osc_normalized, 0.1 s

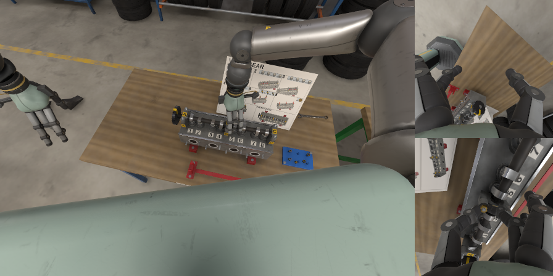R 497 -157 199, -1 -1 -100, -100 -9 1, 8, tips 0 -14 145, 23 79 145, 0 12 146, -23 81 144. L 490 452 314, 0 1 -100, 99 17 0, 83, tips 0 52 145, 23 -102 130, 0 -49 146, -23 -102 129. Base. Camera 117 -7 781, 44 -6 -90, -13 -99 0

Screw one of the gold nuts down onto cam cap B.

[0.001, -0.002, 0.003, -0.002, -0.006, -0.314, 1.00, 0.000, 0.000, 0.000, 0.000, 0.000, 0.000, 0.000, 0.000, 0.000, 0.000, 0.000, 0.000, 0.000, 0.000, 0.000, 0.000, 0.000, 0.000, -0.33, 0.000, 0.000, 0.000, 0.000, 0.000, 0.000, 0.000, 0.000, 0.000, 0.000, 0.000, 0.000, 0.000, 0.000, 0.000]
